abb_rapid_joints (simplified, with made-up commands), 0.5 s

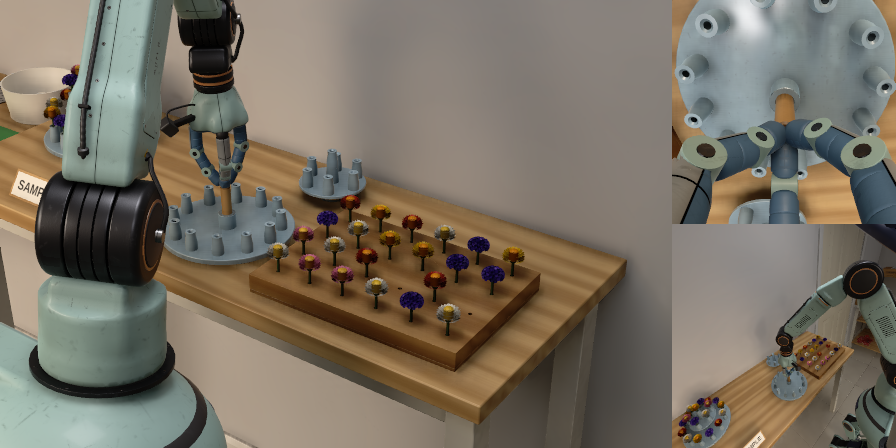R joints -28 19 112 -9 41 -16, 389 200 950, 3 -2 -100, 64 77 1, 0, tips 0 -7 147, 8 5 148, -7 5 148. Torso joints 268. Base. Camera -748 -852 1713, 70 52 -48, 59 -81 -1
MoveAbsJ [-27.6,18.6,112.2,-8.6,41.0,-16.2], v10, fine, tool0;
g_MoveTo 0.2;
Set_thumb [0.0,-6.9,147.0];
Set_index [7.6,4.6,147.5];
Set_middle [-7.2,4.5,147.6];
Set_torso [268.0];
Set_base [0.0,0.0,0.0];

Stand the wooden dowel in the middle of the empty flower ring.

MoveAbsJ [-27.4,20.5,112.4,-9.0,39.0,-15.9], v30, fine, tool0;
g_MoveTo 0.0;
Set_thumb [0.0,-1.9,145.0];
Set_index [1.6,0.6,144.5];
Set_middle [-1.2,0.5,144.6];
Set_base [-0.2,-0.1,0.0];
